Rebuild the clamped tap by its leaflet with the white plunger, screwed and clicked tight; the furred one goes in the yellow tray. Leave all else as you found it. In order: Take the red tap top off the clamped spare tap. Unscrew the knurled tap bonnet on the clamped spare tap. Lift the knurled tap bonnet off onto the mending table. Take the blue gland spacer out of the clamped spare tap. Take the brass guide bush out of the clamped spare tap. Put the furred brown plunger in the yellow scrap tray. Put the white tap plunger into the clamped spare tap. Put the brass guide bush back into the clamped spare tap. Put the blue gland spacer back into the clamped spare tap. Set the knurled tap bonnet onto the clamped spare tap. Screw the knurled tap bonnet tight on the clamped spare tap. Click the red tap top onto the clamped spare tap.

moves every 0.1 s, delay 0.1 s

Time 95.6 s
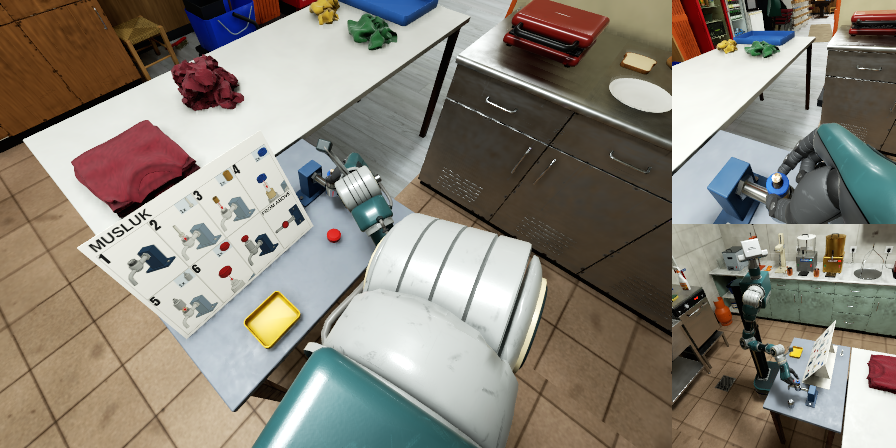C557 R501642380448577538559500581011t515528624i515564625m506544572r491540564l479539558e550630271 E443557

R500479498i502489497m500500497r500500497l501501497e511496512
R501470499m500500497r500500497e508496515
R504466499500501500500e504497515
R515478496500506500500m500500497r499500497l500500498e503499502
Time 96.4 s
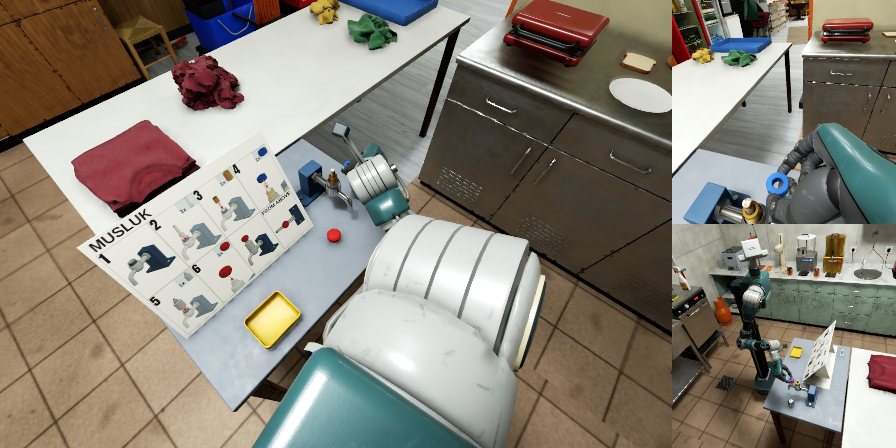C557 R515637378455577546572500570011t515528624i516564625m506544565r490541557l479540552e559627270 E443557

R529543494501510500500e524487485
R524546495501509500500m500501498r499501499l500501499e517491488
R520548495500508500500e512493494
R513547496500505500500e506497497
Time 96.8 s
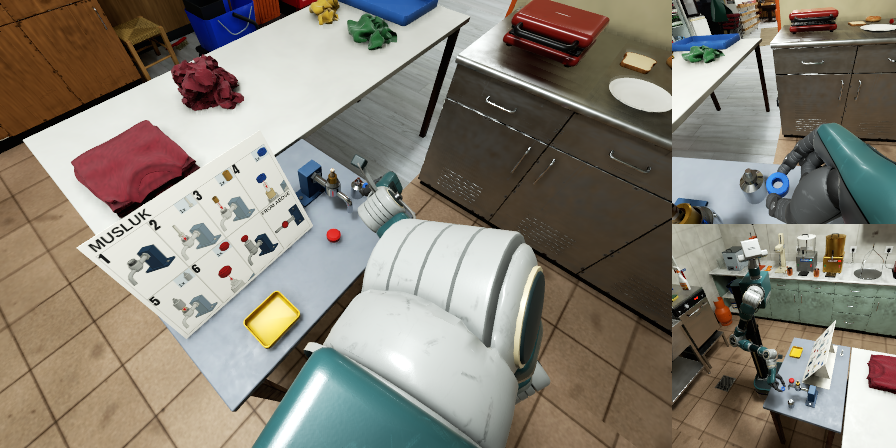C557 R526656376462576552580500559011t515528624i516564625m506545562r490541556l478541551e567622264 E443557

R508544498500503500500r500502499l500501500e505497503
R504538499e501500505
R502531499e495503503
R500523499e493504501
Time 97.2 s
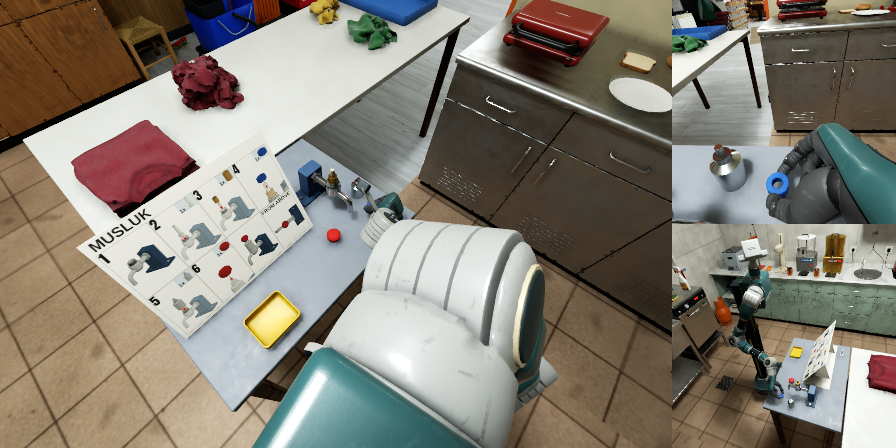C557 R529673376463576553582500557011t515528624i516564625m506545562r490543556l478542551e567622264 E443557

R499515499
R499508499
hold
hold
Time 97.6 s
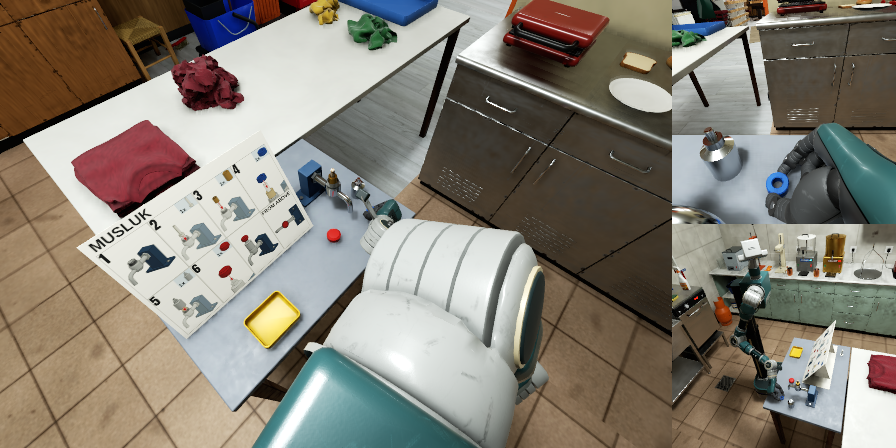C557 R529677376463576553582500557011t516528624i516564625m506545562r490543556l478542551e565623265 E443557

Rt499508498i501491498
Rt500503499i500497499
Rt500499500i500501500
Rt500499500i500502500
Rt500498500i500502500
Rt500498500i500503500
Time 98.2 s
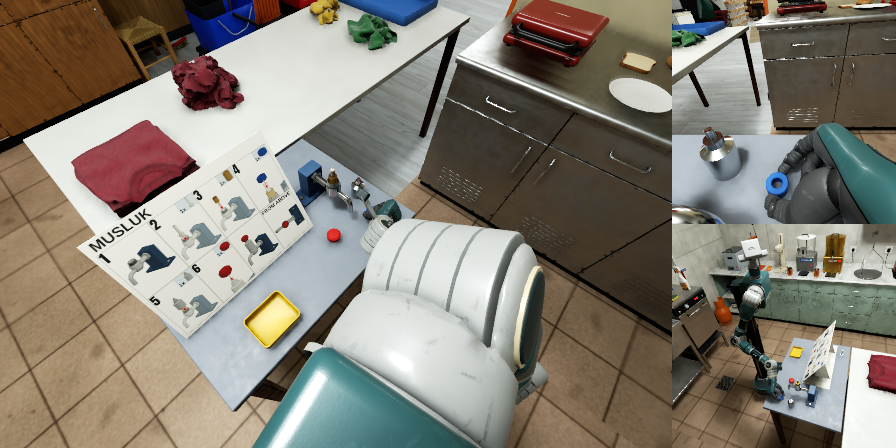C557 R529677376463576553582500557014t517526624i516566625m506545562r490543556l478542551e565623265 E443557

Rt499494500i500507500m500499502r500499501l500499501
Rt499491500i500511500m500499506r500499502l500500503
Rt498490500i499511500m500499508r500498506l500499504
Rt497491500i499509500m500499507r500499504l501498506
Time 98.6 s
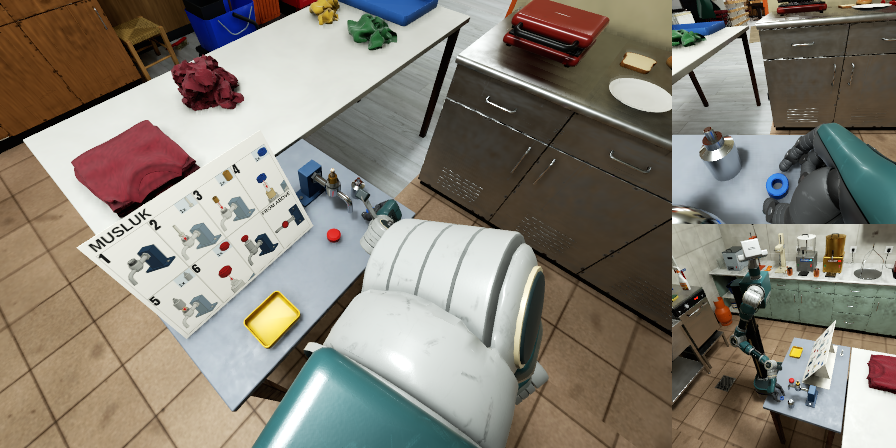C557 R529677376463576553582500557023t517521624i516573625m506544566r490542557l478542553e565623265 E443557

R499498499m500500506r500497504
R502488495t498498501i500502501m500500504r500499506l501498504
R505476491t499505500i500497500r500500505
R506464489t501512499i501491499m500500499r500501501l501500500e519488494
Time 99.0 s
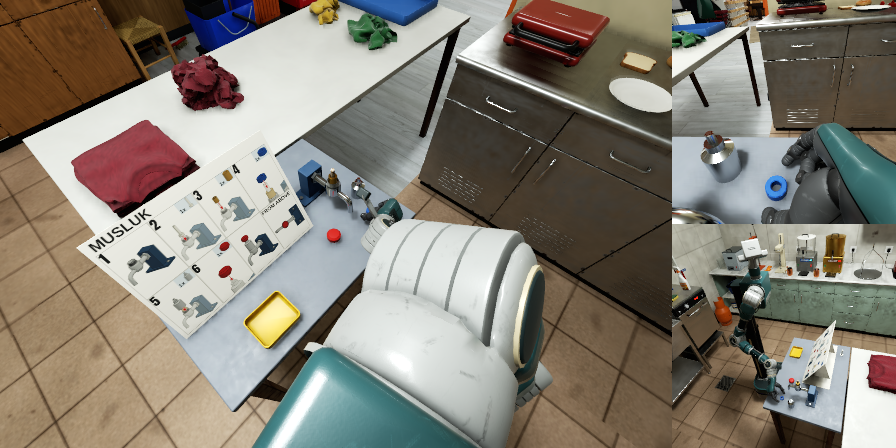C557 R530672374463577553582500557031t514515624i515579626m506543574r490540565l479539559e567622262 E443557

R504456490t501503500i500498500m500500501r500500501l500500501e521486497
R495451495501496501500t500501500i500499500m500500501e520485502
R485453499503492503500t500496501r500500501l500500501e519486507
R475463502505488504500e516488510
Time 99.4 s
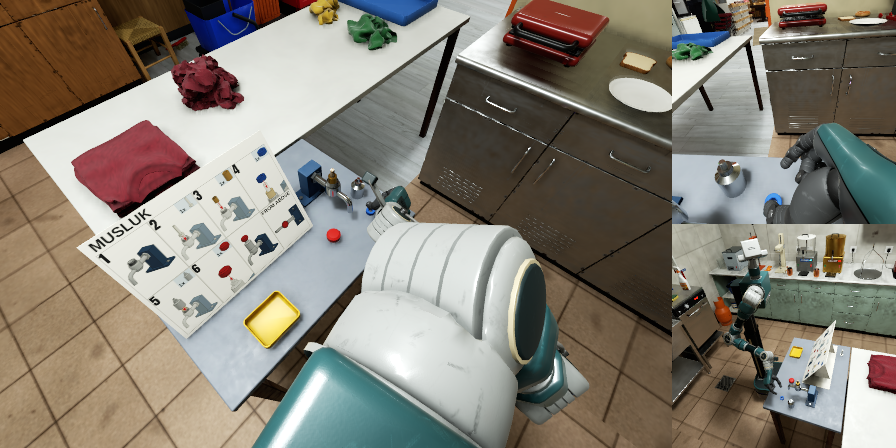C557 R528653372459575552579500562024t515520624i515575625m506543574r490540566l479539560e576616263 E443557

R467477502506485505500e512491511
R462485505506483506500e507494514
R461490508505484506500e503498517
R463495512504489504500e495504522
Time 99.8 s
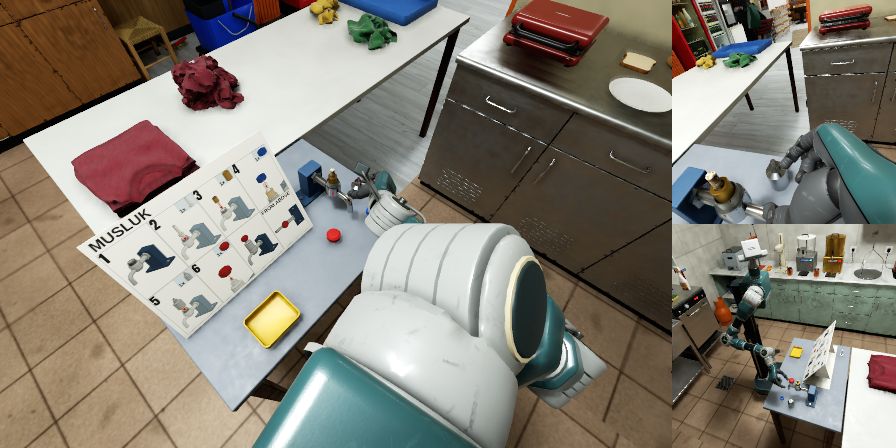C557 R515645374444568548565500576026t515518625i515575625m506543575r490540566l479539560e579614266 E443557

R467501515502494502500
R474504514501497501500
R482504511
R491502506
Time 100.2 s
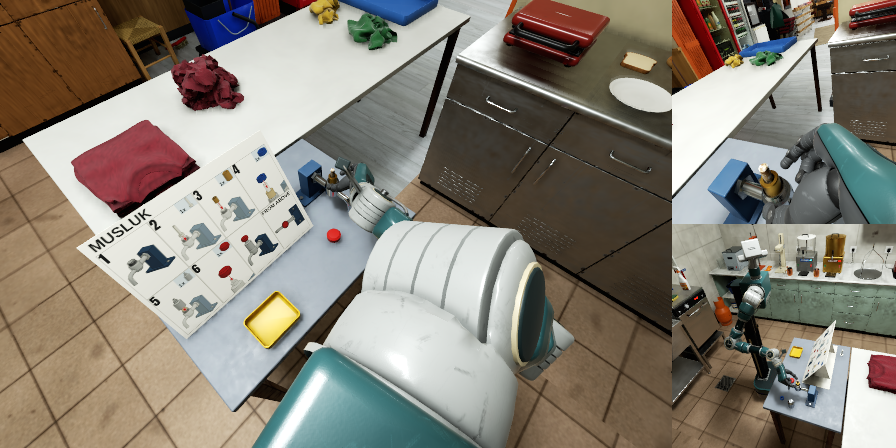C557 R502646380438565545558500581026t515518625i515575625m506543575r490540566l479539560e573618276 E443557

hold
R500500499
hold
Rt500504500i500498501
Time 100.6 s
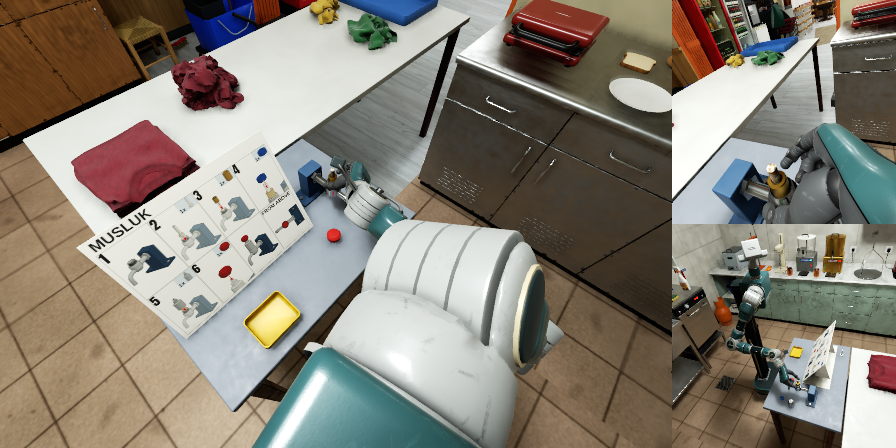C557 R501646380438565545558500581026t515518625i515575625m506543575r490540566l479539560e572618277 E443557

Rt500507500i500496501
Ri500496500
Rt500506500i500493500
Rt500505500i500493500
Rt500505500
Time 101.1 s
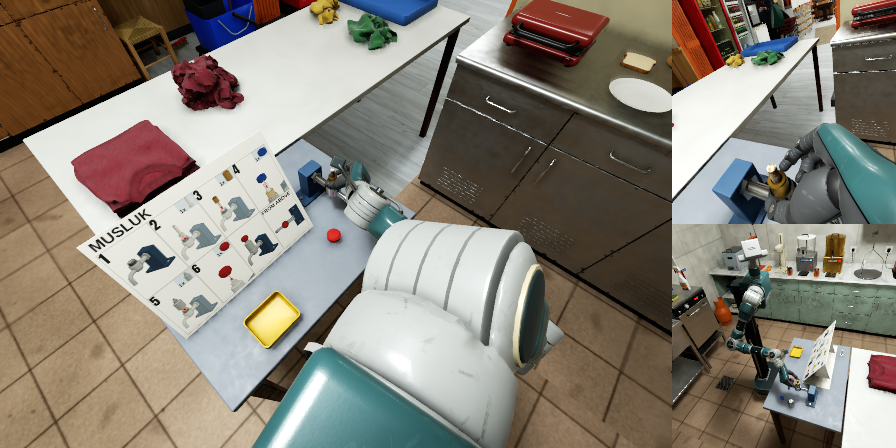C557 R501646380438565545558500581015t515526625i515569626m506543575r490540566l479539560e572618277 E443557

Rt500505500i500493500
Rt500505500i500497500
Rt500505499i500498499
Ri501493498m500500499
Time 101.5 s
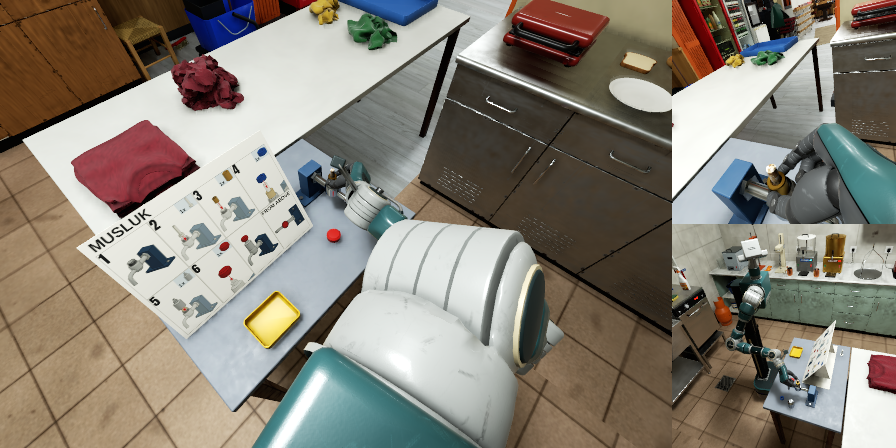C557 R501646380438565545558500581009t515531625i515566626m506543575r490540566l479539560e572618277 E443557

Rt500508498i501488497m500500497r500500498l500500498
Rt501511497i502484496r500500497l501500497
R499498499t501511496m500500497
R499489498t501512496i502486496m500500497r500500497l501501497
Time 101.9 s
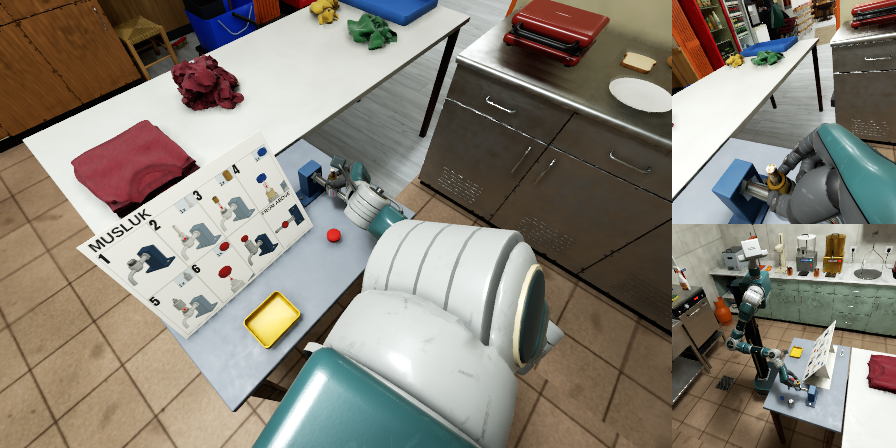C557 R501646380438565545558500581007t515531625i515564626m506543572r490540564l479539558e572618277 E443557

R499478498i502487496m500500497r500500497e508493508
R499467498m500500497l500500498e511490513
R501463498500501500500t502512497m500500497r500500497l500500498e510490512
R509471491500505500500e505496498
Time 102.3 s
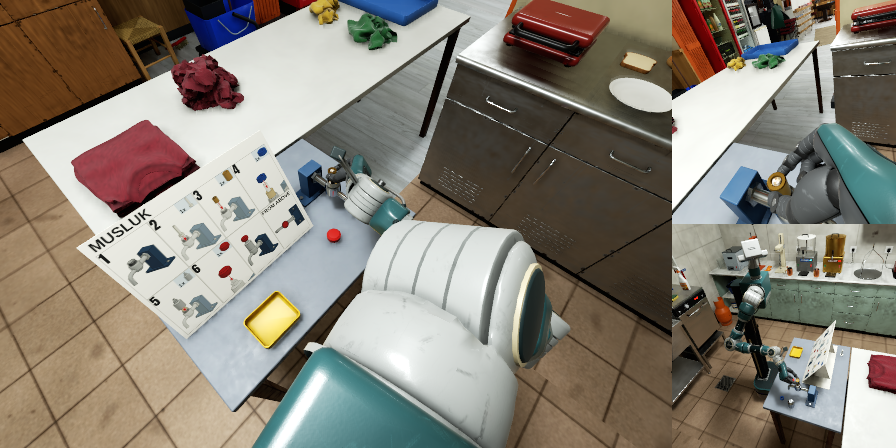C557 R501635380438565545559500581008t515531624i515563626m506544568r490540561l479540555e576615281 E443557

R518485482500510500500m500500497r500501497l500501498e501503480
R526506474501515500500e494509461
R530523471501517500500m500500497l500501498e487511449
R531534471500518500500m500501498r499501498e490506451
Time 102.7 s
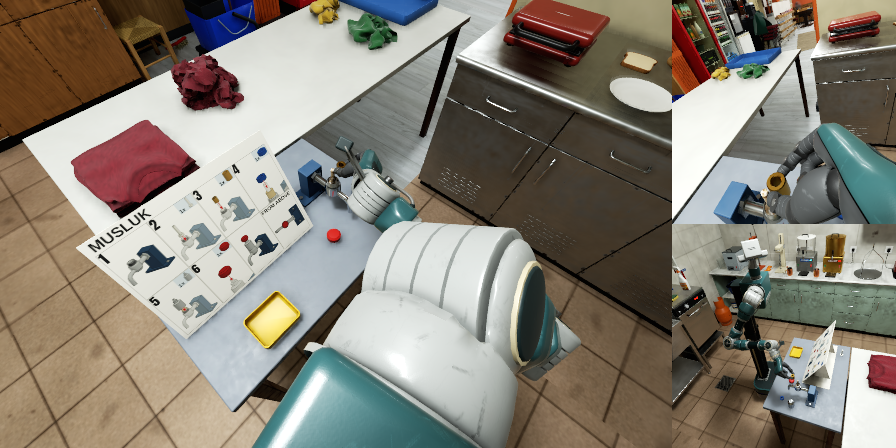C557 R510633373447564555571499570008t515530625i516563626m506544565r491541558l479540553e573618266 E443557

R530538472500517500500e501496466
R526542476500515500500e510490482
R521546480500512500500m500501499r500502499l500501499e513489495
R515547486500509500500e507494501
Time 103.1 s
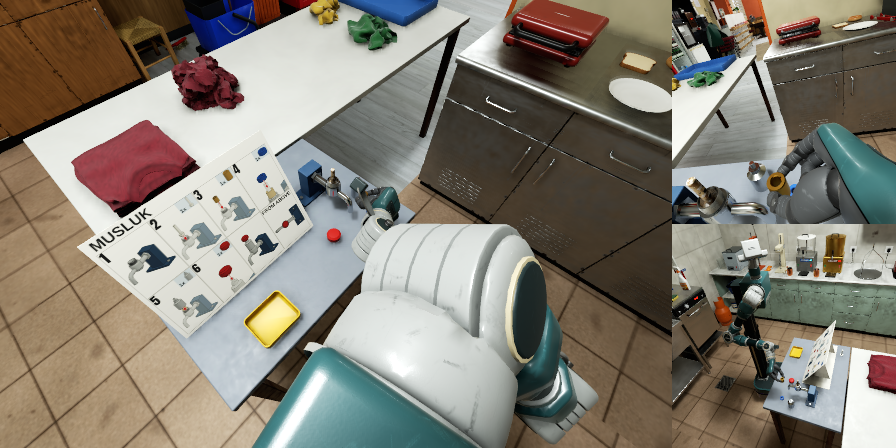C557 R522647364459564565584499554008t515530625i516563626m506545563r490541556l478541551e575616256 E443557

R510545491500506500500e497503499
R504540495e490508498
R501533497500501500500e489508499
R500525499e492506501
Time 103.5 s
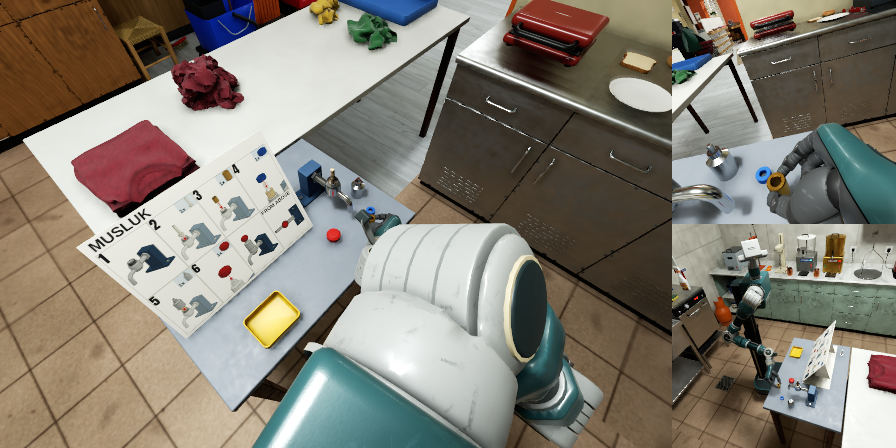C557 R527668359465564569589499546009t515530625i516563626m507546563r490543556l478542551e573617255 E443557

R499517500e494505502
R499508500e497502502
R499502499
hold
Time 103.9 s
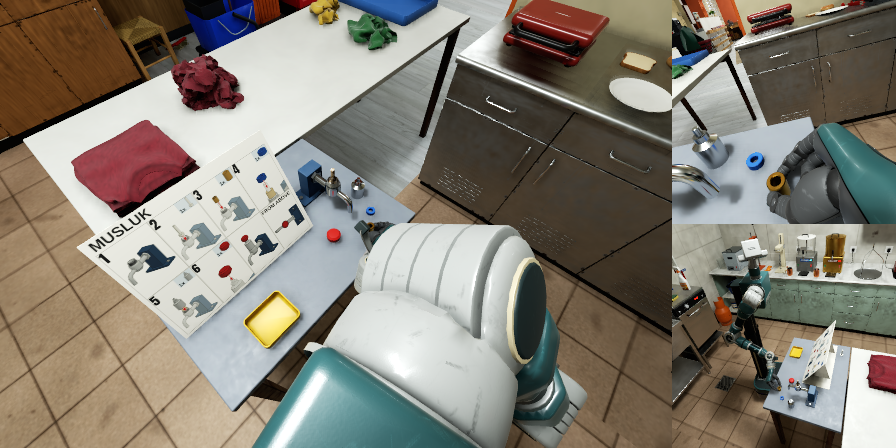C557 R527674359466564569589499545009t516530625i516563626m507546563r490543556l478542551e572618255 E443557

hold
hold
R499502500
R499503500
R499500499
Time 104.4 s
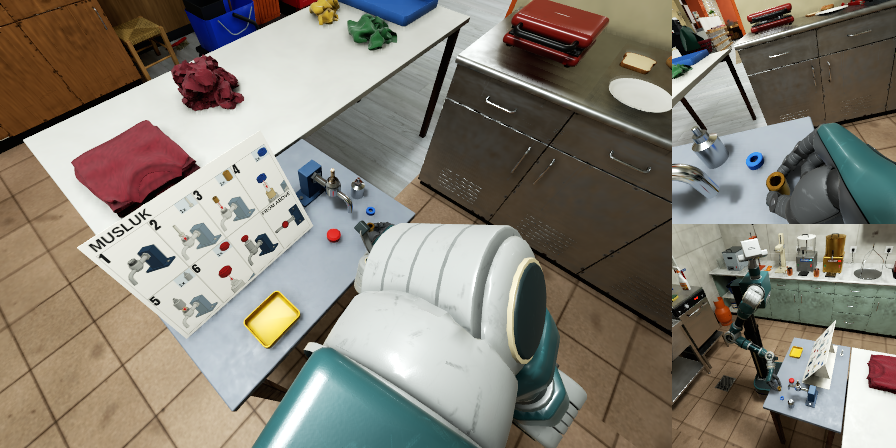C557 R527674359466564569589499545009t516530625i516563626m507546563r490543556l478542551e571618256 E443557

hold
R499500500
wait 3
Rt499511497i501490497
Rt500505499i501495499
Rt500499500i500501500
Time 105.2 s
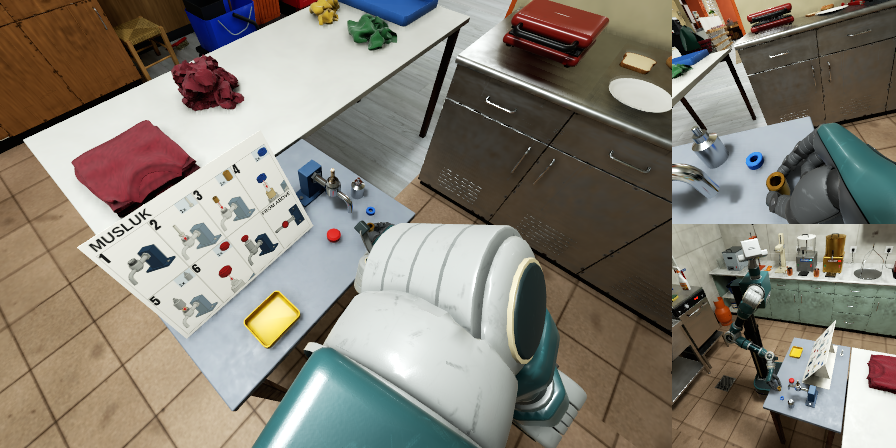C557 R527674359466564569589499545011t516529625i516564626m507546563r490543556l478542551e571618255 E443557

hold
Rt500498500i500502500
Rt500498500i500502500
Rt500496500i500504500
Rt500492500i500508500m500499505r500498504l500498504
Rt499494500m500498507l500499503
Rm500498507r500498507l501498506
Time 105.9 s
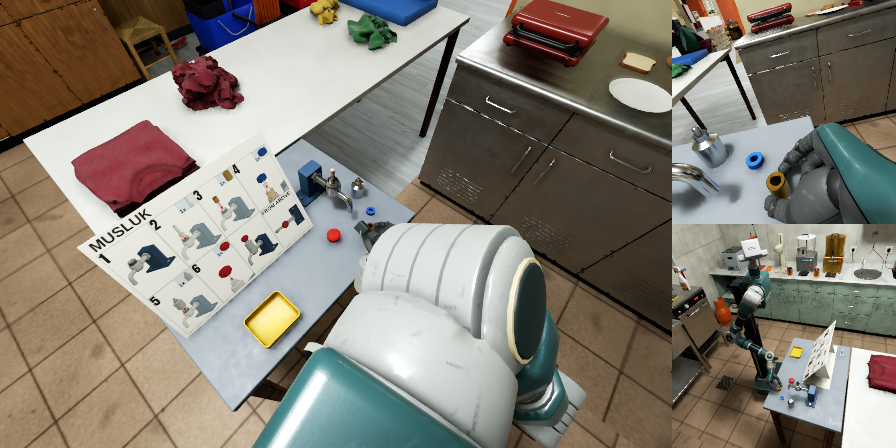C557 R527674359466564569589499545020t516523625i516571626m507545565r490542558l478541553e571618255 E443557

Ri499501500m500500506r500500504
Rm500500505r500500503l500500503
Rr500500502l500500502
Rr500500502l500500502
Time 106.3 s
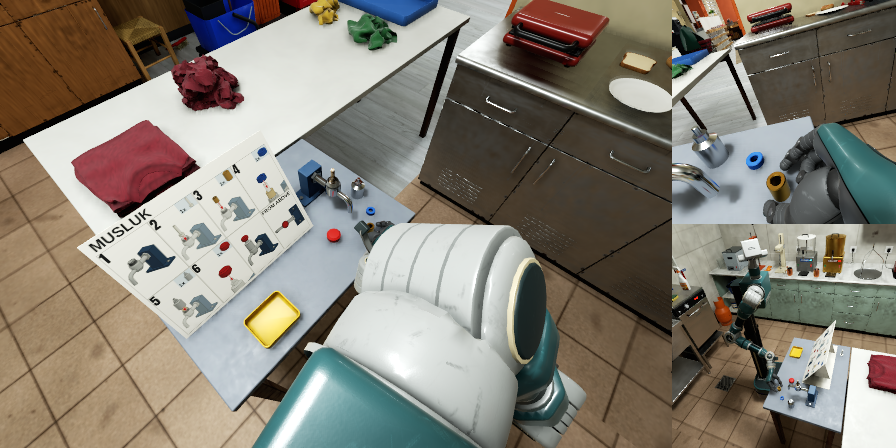C557 R527674359466564569589499545023t515521625i515573626m507543573r490541563l478540557e571618255 E443557

R500499499r500500502
R501492496r500500502
R503481492
R501469493500498500500r500499501e516487495
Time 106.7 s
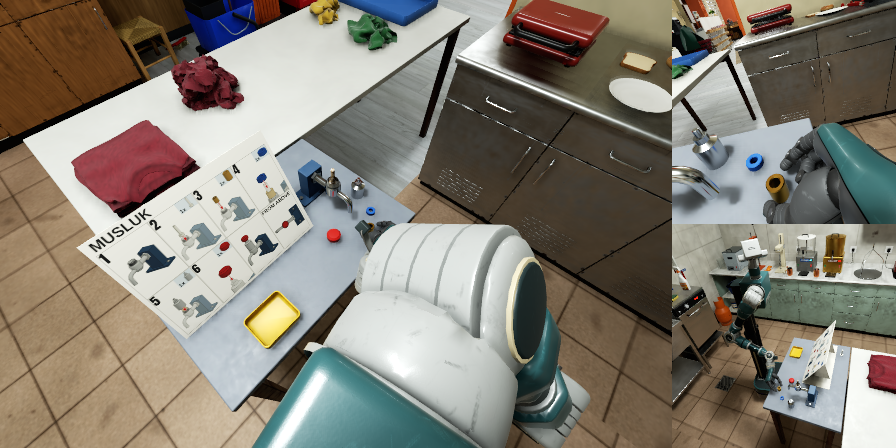C557 R528672358465564568589500545023t515521625i515573626m507543574r490541565l478540559e572618254 E443557

R497463497501494501500e521483502
R489462508502489502500e524482514
R481465519502484502500e524482527
R477467525502482502500e523482536
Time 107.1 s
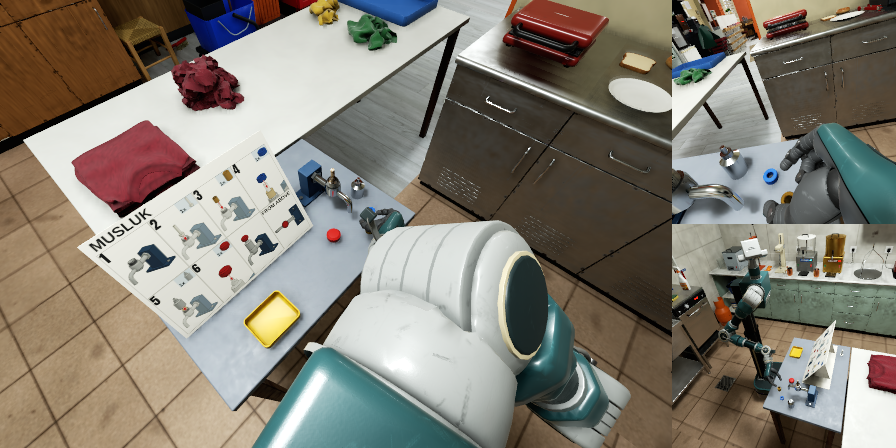C557 R524655361454562564581500558023t515521625i515573626m507543574r490540566l478540559e582610259 E443557

R476467526503481502500e522479540
R474470526503482502500e518479542
R471473527502484502500e511482545
R471483526502488501500e502491542
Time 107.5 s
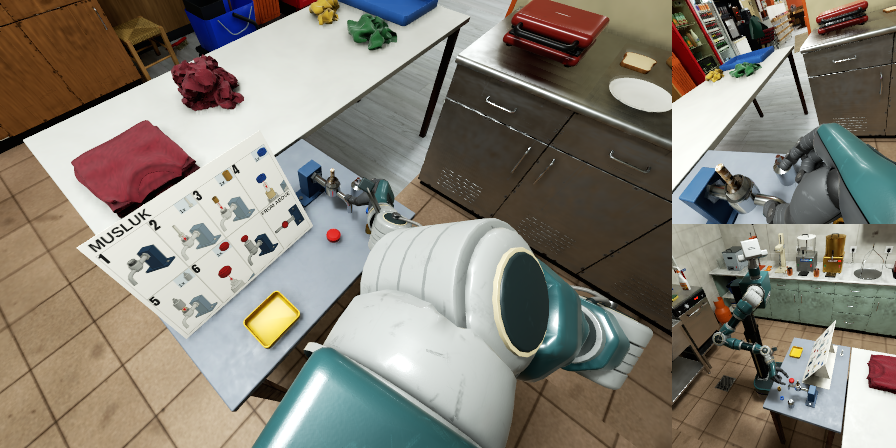C557 R512643372437558552564500577023t515521625i515573626m507543574r490540566l478540559e589602276 E443557

R472493523501493500500e493500536
R476500518500497500500e488506527
R481502513e488508519
R489503507e492506511
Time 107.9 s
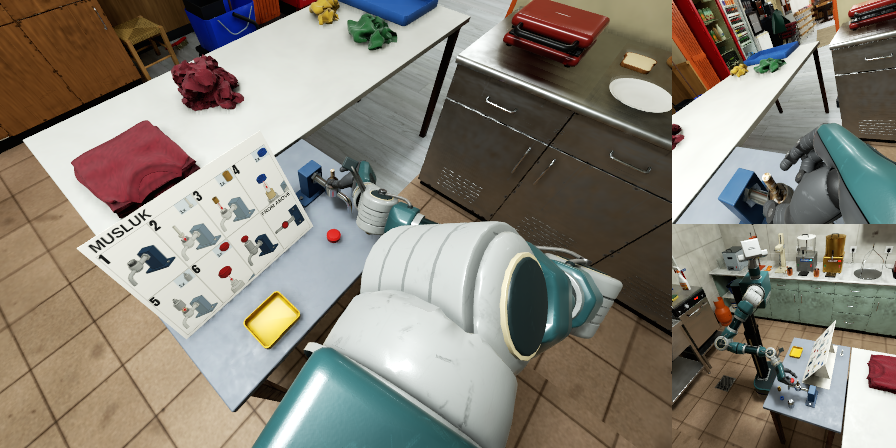C557 R502641380434558548559500581023t515521625i515573626m507543574r490540566l478540559e585603288 E443557

R495501502e497502505
R499499499501500500500e500499502
R500499499e501499501
Re501499500
